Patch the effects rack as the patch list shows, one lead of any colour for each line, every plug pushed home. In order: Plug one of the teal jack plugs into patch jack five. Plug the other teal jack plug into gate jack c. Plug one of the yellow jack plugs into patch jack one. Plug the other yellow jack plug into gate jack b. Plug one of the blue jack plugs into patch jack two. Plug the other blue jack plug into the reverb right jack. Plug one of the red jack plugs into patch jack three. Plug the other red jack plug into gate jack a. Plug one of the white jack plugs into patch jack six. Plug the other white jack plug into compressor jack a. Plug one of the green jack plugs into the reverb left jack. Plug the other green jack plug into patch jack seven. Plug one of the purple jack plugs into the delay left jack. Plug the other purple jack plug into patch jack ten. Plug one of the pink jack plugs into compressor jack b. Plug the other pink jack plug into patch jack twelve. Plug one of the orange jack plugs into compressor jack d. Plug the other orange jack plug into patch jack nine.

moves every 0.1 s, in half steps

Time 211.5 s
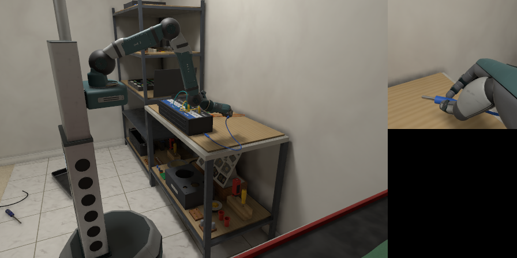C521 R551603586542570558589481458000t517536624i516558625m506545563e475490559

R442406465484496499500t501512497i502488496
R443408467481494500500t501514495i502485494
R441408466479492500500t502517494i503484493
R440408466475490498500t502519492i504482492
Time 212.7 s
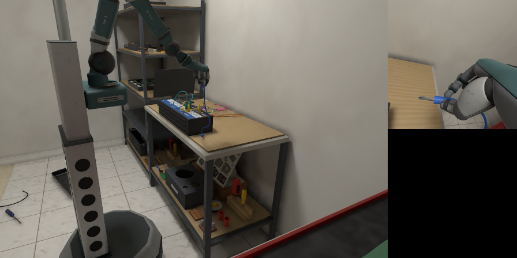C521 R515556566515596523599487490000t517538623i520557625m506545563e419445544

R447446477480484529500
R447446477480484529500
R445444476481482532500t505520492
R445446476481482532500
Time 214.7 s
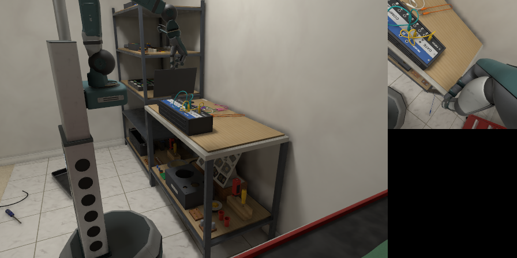C521 R480535559465591476582542539000t515540624i517555626m506543569e395443540

Rt500462502i498542500m500500504
Rt501460499i499539496m500500505
Rt501469497m500500502
Rt500480496i500514496m500500502
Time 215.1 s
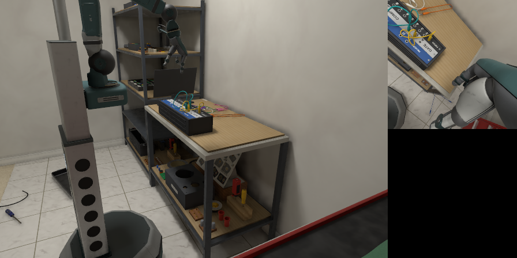C521 R480535559465591476582542539057t515498626i515597626m506543574e395443540

Rt500489497
hold
hold
hold
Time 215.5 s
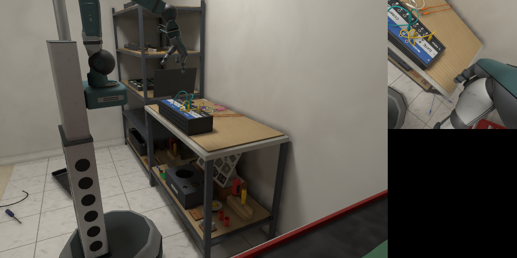C521 R480535559465591476582542539071t515488623i515603625m506543574e395443540

R517524459501518496500t500512502i500492501
R535546419502534492500t500517500i500487501
R542560396503542490500t499516498
R545560393501540490500t499512493
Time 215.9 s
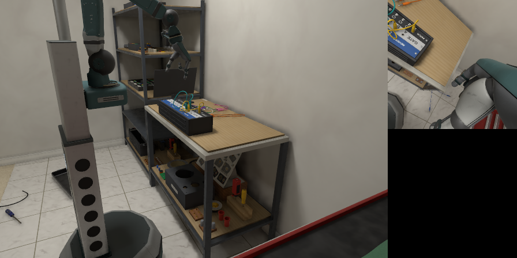C521 R485543547465592484590538523049t515503623i515590627m506543575e400443541

R543560392501540490500t500512485i500494489
R544560390499538489500t501510485i500490484
R543562386499536489500t502511489i501490483
R543564386500534487500t501511495i501491490
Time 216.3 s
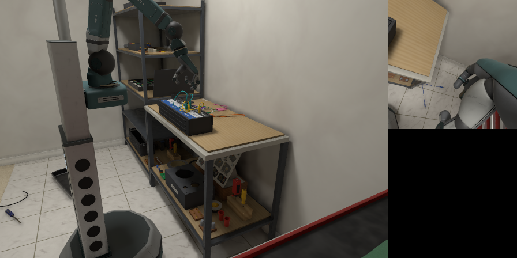C521 R495555527468595494595532498030t516516608i515579611m506543575e414444539

R540568389498532487500t501507498i502490496
R537572392498530487500t500504499i501490499
R534580395498530487500i501495500
R531586398498528487500t500499500i501496500
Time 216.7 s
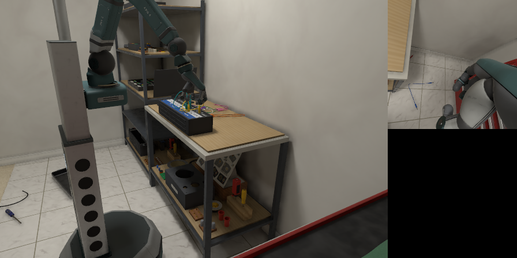C521 R503570506475597500594524477017t517524606i517569607m506543575e430449530

R527592404497526489500t500500501i500498500
R523596409497524489500t500502500
R517602413496522486500t501504500
R516604417496520486500t500501499i500498499
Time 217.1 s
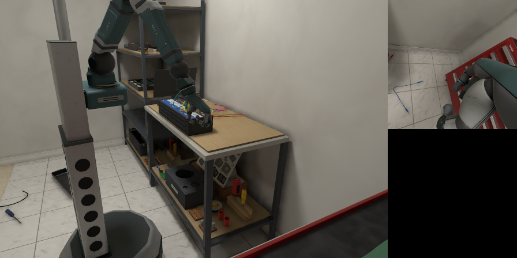C521 R509590488483598503590517461015t517525606i517567607m506543575e446460517

R513608420496520486500t501505498i501494498m500500498
R512610424496520486500t500501500i500498500m500500499
R511612428496518486500t501505499i501496499m500500498
R511614432495516488500t500500501i499503501m500500501
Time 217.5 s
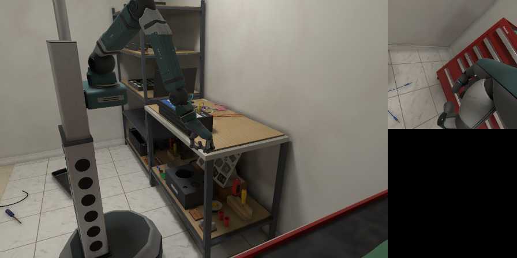C521 R512612473492600503585509448010t517528606i518563607m507543573e458477504

R511618440497514491500
R508622450498512493500
R506622462497508495500
R503624472497506495500t500499500
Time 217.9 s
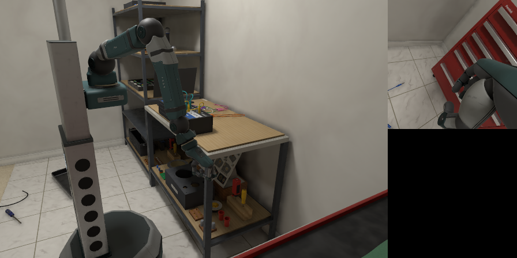C521 R514636463496600502581504441011t517528606i517566607m507543574e465500494

R502622480
R502620486
R502616488
R502608488498502499500
